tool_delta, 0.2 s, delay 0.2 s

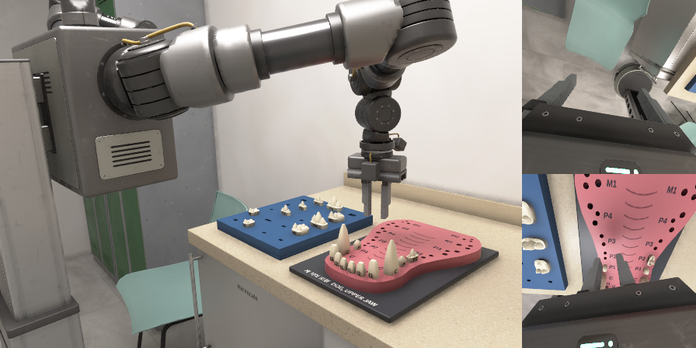R 231 292 838, 0 100 0, 81 0 -58, 26. L -360 132 1416, 0 100 0, 65 0 -76, 110. Base. Camera 400, -1 23 97, 100 5 0

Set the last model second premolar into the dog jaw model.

R542424494500500463501 L500500500 B500500500
